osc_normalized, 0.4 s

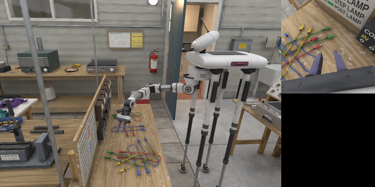R 852 250 124, 32 58 -75, 87 -50 -2, 32. Base. Camera 806 1383 889, -9 -92 -37, -100 9 1

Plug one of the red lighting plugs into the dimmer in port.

[-0.071, -0.253, -0.085, -0.014, -0.010, 0.292, 0.43, 0.000, 0.000, 0.000]
